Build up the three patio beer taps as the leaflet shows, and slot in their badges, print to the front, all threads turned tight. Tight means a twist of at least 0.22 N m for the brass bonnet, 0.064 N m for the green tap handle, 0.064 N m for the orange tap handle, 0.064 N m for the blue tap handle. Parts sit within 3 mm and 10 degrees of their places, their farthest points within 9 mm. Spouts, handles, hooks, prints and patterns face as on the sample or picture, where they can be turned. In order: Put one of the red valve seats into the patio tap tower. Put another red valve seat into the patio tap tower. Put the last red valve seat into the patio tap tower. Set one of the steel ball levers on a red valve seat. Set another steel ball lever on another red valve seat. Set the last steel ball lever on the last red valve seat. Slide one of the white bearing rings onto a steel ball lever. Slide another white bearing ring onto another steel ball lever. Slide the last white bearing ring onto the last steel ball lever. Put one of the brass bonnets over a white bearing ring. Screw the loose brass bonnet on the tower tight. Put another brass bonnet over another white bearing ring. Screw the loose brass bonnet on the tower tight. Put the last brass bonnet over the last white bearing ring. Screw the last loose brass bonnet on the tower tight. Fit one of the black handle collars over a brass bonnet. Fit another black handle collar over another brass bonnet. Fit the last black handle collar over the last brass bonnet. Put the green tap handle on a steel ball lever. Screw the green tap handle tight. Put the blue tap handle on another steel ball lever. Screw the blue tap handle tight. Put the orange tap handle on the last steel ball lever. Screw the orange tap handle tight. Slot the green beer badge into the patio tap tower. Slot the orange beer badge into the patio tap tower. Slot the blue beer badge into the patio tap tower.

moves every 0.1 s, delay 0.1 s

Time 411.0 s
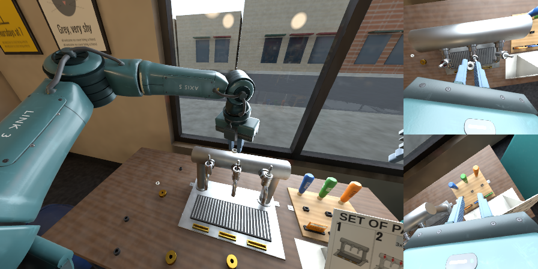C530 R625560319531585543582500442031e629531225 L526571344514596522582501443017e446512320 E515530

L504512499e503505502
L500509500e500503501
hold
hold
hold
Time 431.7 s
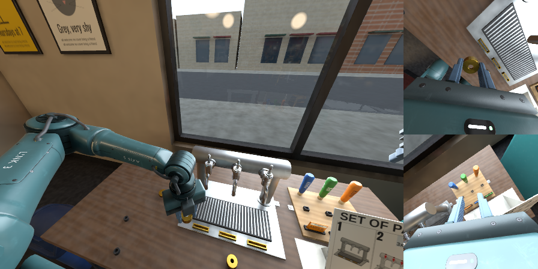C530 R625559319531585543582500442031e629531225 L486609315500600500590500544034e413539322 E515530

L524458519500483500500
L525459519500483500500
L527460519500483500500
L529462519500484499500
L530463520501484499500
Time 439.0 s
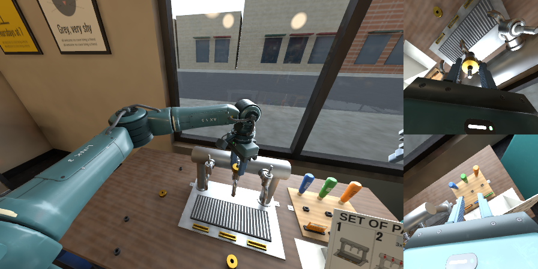C530 R625560319531585543582500442031e629531225 L527591343500600500466500594048e454540327 E515530

L501500500501497500500
L501500500500479500500
L500500500500460499500
L500500500500450499500
L500500500499448499500
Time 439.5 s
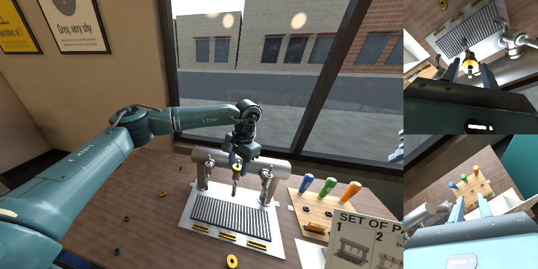C530 R625560319531585543582500442031e629531225 L527591343500600501432499574048e454540327 E515530

L500500500499449499500
L500500500500449499500
L500500500500448500500
L500500500499448499500
L500500500499449499500e500496500
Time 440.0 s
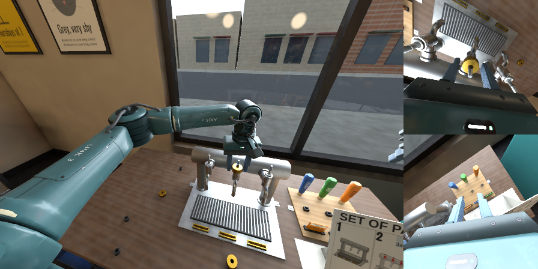C530 R625560319531585543582500442031e629531225 L527591343500600501401500486048e454539327 E515530

L499500500500449499500
L500500500500449499500
L500500500500448499500
L500500500499448499500
L500500499499449499500
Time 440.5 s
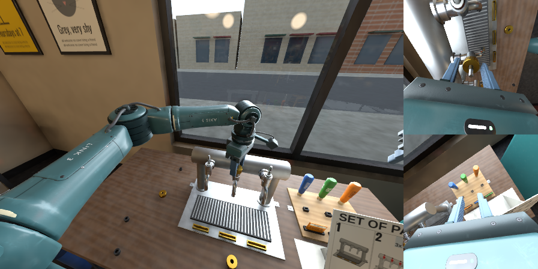C530 R625561319531585543582500442031e629531225 L527592343500600501454501411048e454539327 E515530

L500500500500449500500
L500500500500449500500
L500500500500448499500e500494499
L500500500500448499500
L500499500500449499500
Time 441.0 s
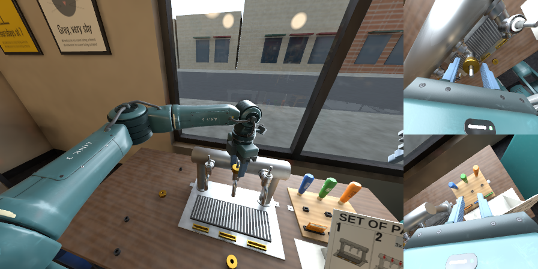C530 R625560319531585543582500442031e629531225 L527591343500600501546501411048e454536327 E515530

L500500500499449499500
L500500500499449499500
L500500500500448499500
L500500500500448500500
L500500500500452500500
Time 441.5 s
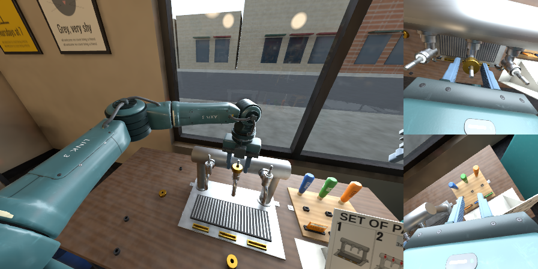C530 R625560319531585543582500442031e629531225 L527591342500600501599500487048e454534327 E515530

L500500500500470500500
hold
hold
hold
L500500500500500500477
hold
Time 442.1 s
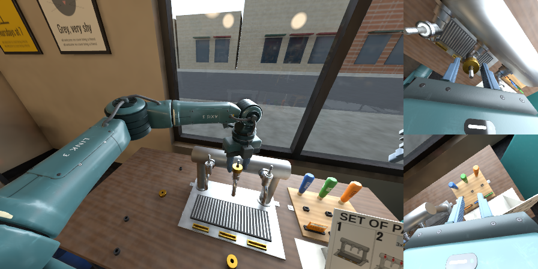C530 R625560319531585543582500442031e629531225 L527591343500600501597500523048e454534326 E515530

hold
hold
hold
hold
L500500500500511500500
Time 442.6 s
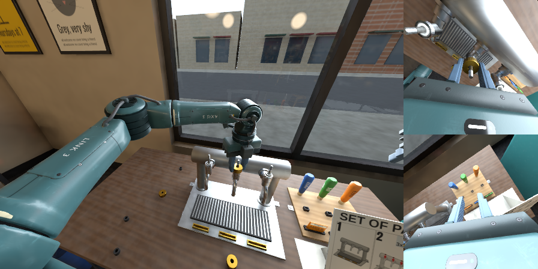C530 R625560319531585543582500442031e629531225 L527591343500600501597500523034e454534326 E515530

L500500500500532500500
L500500500500547501500
L499500500500551501500
L499500500500551501500
L499500500501551501500
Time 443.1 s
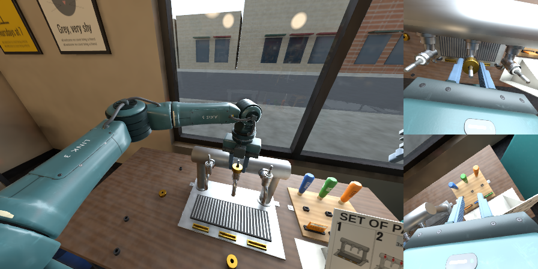C530 R625560319531585543582500442031e629531225 L527591343500600500585500448034e454536327 E515530

L499500500501551501500
L499500500501552501500
L499500500501552502500
L499500501501552502500
L499500501501551501500
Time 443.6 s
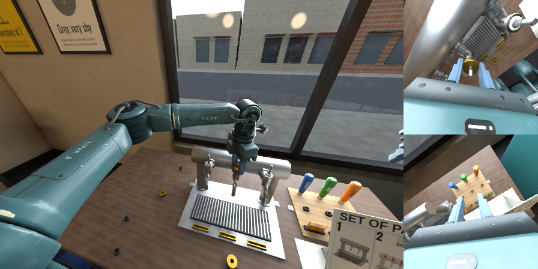C530 R625560319531585543582500442031e629531225 L527591342500600500506500400034e454537327 E515530

L499500501501551501500
L499500501501551501500
L499500501501552501500
L499500501501552501500
L499500502501551501500
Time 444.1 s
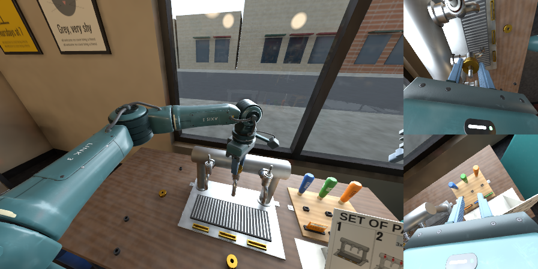C530 R625560319531585543582500442031e629531225 L527591342500600500422500438034e454539327 E515530

L499500502501551500500
L499500502501551500500
L499500502501551501500
L499500502501552501500
L500500502501552501500
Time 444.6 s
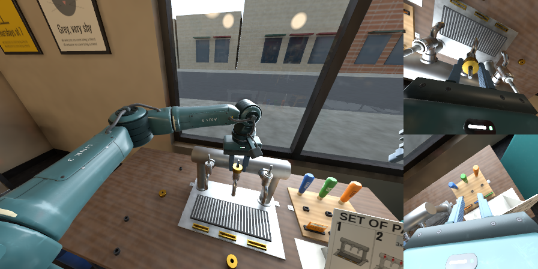C530 R625560319531585543582500442031e629531225 L527591342500600500404500528034e454540327 E515530

L500500502501551501500
L500500502501551501500
L500500502501551501500
L500500502502540501500
L500500501502520500500
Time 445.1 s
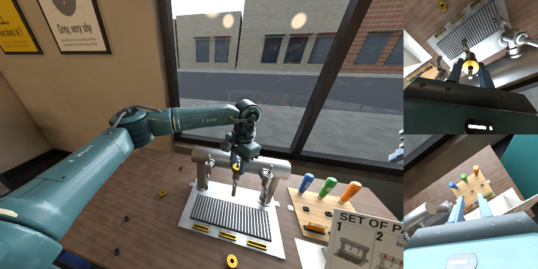C530 R625560319531585543582500442031e629531225 L527591342500600500462500592034e454541327 E515530

hold
hold
L500500501501500500514
hold
hold
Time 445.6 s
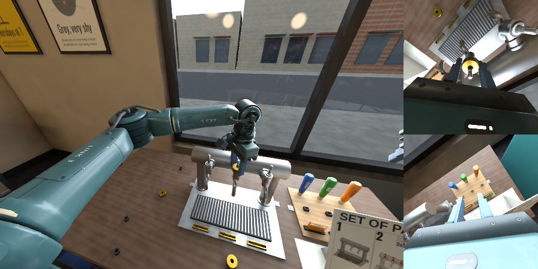C530 R625560319531585543582500442031e629531225 L527591343500600501466500594048e454541327 E515530

hold
L501500500500496500500
L501500500499479500500
L500500500499460500500e500495499
L500500500500450500500
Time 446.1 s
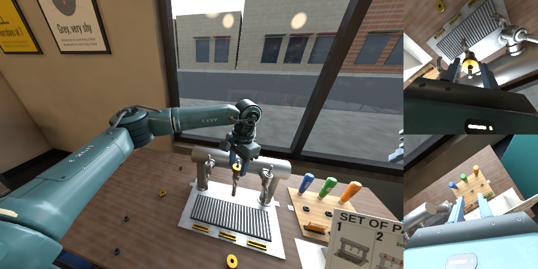C530 R625560319531585543582500442031e629531225 L527591343500600500440500580048e454540327 E515530

L500500500500449499500
L500500500500449499500
L499500500500448499500
L500500500499448499500
L500500500499449499500
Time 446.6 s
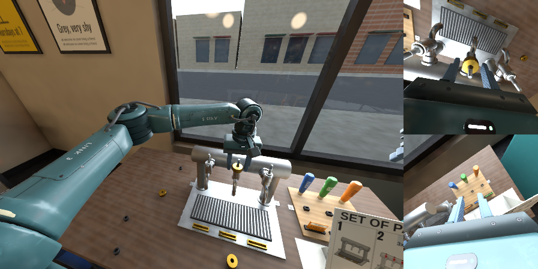C530 R625559319531585543582500442031e629531225 L527590343500600501400500496048e454538327 E515530

L500500500500449499500
L500500500500449499500
L500500500500448499500
L500500500499448499500
L500500500499449499500
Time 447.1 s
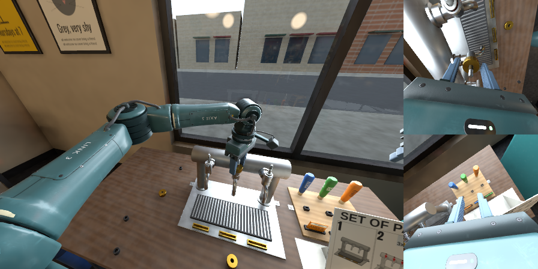C530 R625559319531585543582500442031e629531225 L527590343500600501446501416048e454537327 E515530

L500500500500449500500
L500500500500448500500
L500500500500448499500
L500500500500449499500
L500500500500449499500
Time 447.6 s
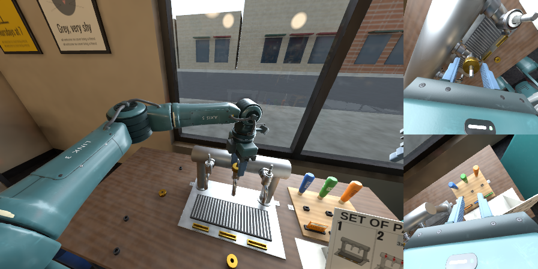C530 R625559319531585543582500442031e629531225 L527590343500600501538501407048e454536327 E515530

L500500500500449499500e500495500
L500500500499449499500
L500500500499448499500
L500501500500448499500
L500500500500449500500
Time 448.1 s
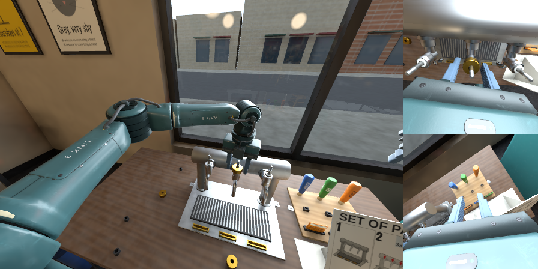C530 R625560319531585543582500442031e629531225 L527592343500600501597500478048e454536327 E515530

L500500500500452500500
L500499500500470499500
L500500500500489499500
hold
L500500500
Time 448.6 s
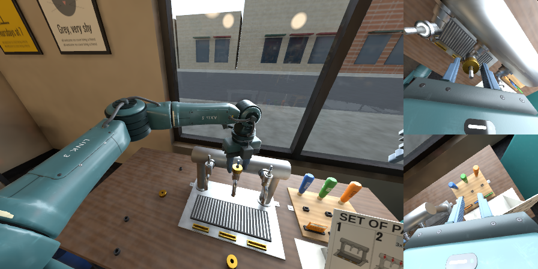C530 R625560319531585543582500442031e629531225 L527591343500600501597499524048e454535327 E515530

L500500500500501500477
hold
hold
hold
hold
hold
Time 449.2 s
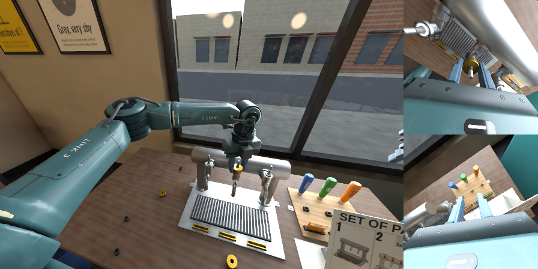C530 R625560319531585543582500442031e629531225 L527591343500600501597499523035e454535327 E515530

L500500500500503501500
L500500500500521501500
L500500500500540501500
L499500500500550501500
L499500500500551501500
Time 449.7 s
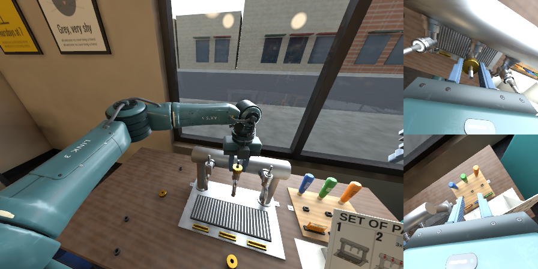C530 R625560319531585543582500442031e629531225 L527591343501600500597500474035e454536327 E515530

L499500500501551501500
L499500500501552502500
L499500500501552502500
L499500500501551501500
L499500500501551501500
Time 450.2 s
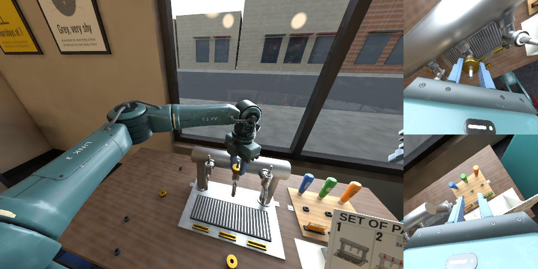C530 R625560319531585543582500442031e629531225 L527591342501600500534500406035e454538327 E515530

L499500501501552501500
L499500501501552501500
L499500501501551501500
L499500501502551501500
L499500501502552501500
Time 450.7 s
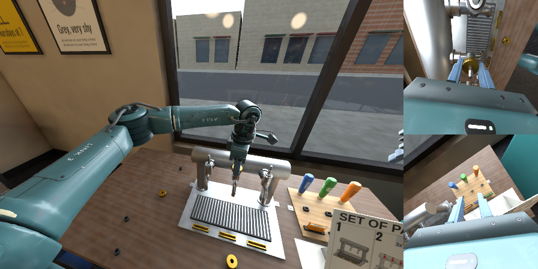C530 R625560319531585543582500442031e629531225 L527592342500600500443500418035e454539327 E515530

L499500502501552501500
L499500502501551501500
L499500502501551501500
L499500502501551501500
L499500502501551501500
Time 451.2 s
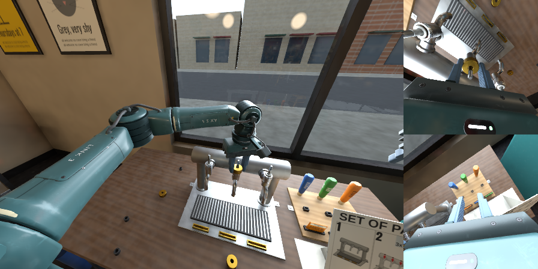C530 R625560319531585543582500442031e629531225 L527592342500600500400500500035e454540327 E515530

L499500502501552501500
L500500502501552501500
L500500502501551501500
L500500502501551501500
L500500502501548501500
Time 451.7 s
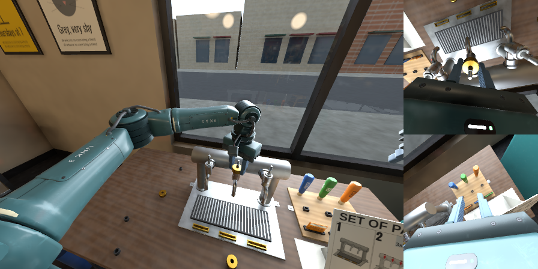C530 R625560319531585543582500442031e629531225 L527592342501600500442501582035e454541327 E515530

L500500502502530501500
L500500501502511501500
hold
L500500501501500500500
L500500501501500500513
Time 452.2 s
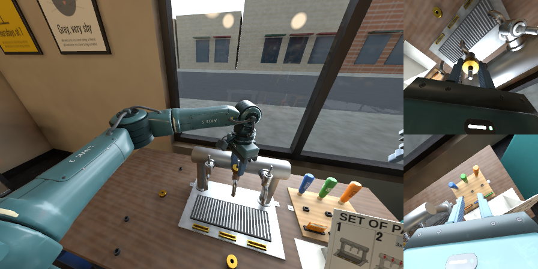C530 R625560319531585543582500442031e629531225 L527592342500600500466500594035e454541327 E515530

hold
hold
hold
L501500500500496500500
L501500500500478500500
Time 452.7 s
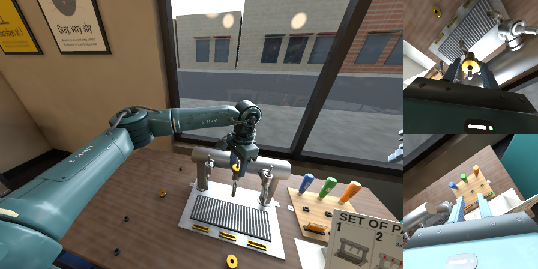C530 R625560319531585543582500442031e629531225 L527592343500600501464499593048e454541327 E515530

L500500500500458499500
L500500500499448499500e500497500
L499500500499446499500
L500500500500446499500
L500500500500446499500
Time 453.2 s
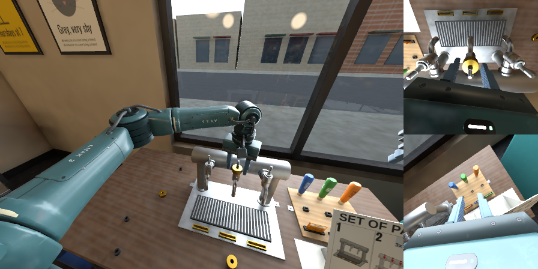C530 R625561319531585543582500442031e629531225 L527592343500600501405500530048e454540327 E515530

L500500500500446499500
L500500500499447499500
L500500500499447499500
L500500500500446499500e499494499
L500500500500446500500
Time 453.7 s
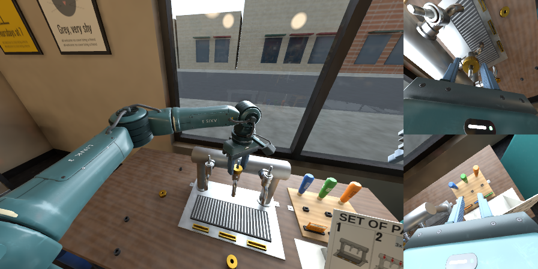C530 R625560319531585543582500442031e629531225 L527592343500600501423501436048e454539327 E515530

L500499500499446499500
L500500500499446499500
L499500500500446499500
L500500500500446499500
L500500500500446499500
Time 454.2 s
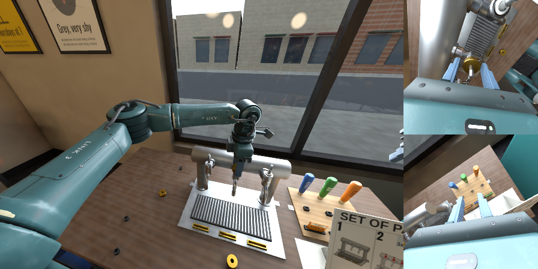C530 R625559319531585543582500442031e629531225 L527591343500600501513501401048e454537327 E515530

L500500500500447500500
L500500500500447500500
L500500500499446499500
L500500500499446499500
L500500500500446499500
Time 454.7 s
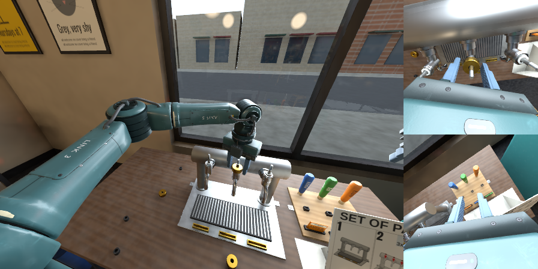C530 R625559319531585543582500442031e629531225 L527591343500600500590500457048e454536327 E515530

L501500500500446499500
L500500500500446499500
L500500500500450500500
L500500500500469500500
L500500500500489500500
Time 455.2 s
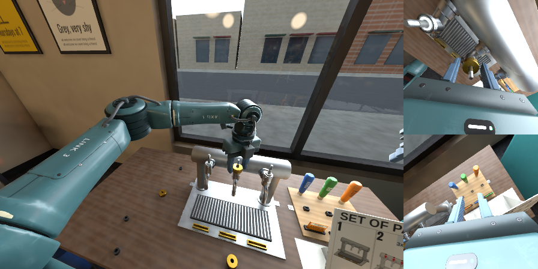C530 R625559319531585543582500442031e629531225 L527591343500600501591500541048e454534327 E515530

hold
hold
L500500500500500500477
hold
hold
hold
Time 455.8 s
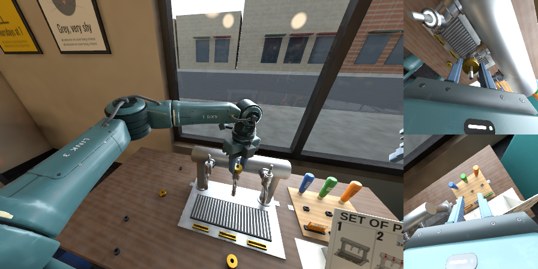C530 R625559319531585543582500442031e629531225 L527591343500600501590500543035e454534327 E515530

hold
hold
L500500500500511500500
L500500500500532500500
L500500500500547501500
L500500500500551501500
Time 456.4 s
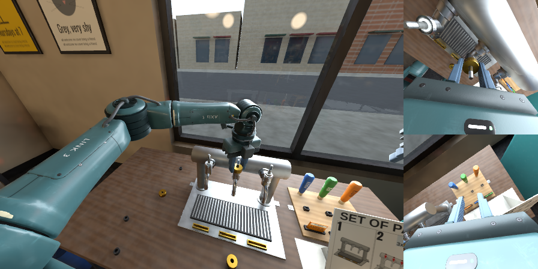C530 R625559319531585543582500442031e629531225 L527591343500600501599500513034e454535327 E515530

L500500500500551501500e500499500
L499500500500551501500
L499500500501552501500
L499500500501552501500
L499500500501551502500
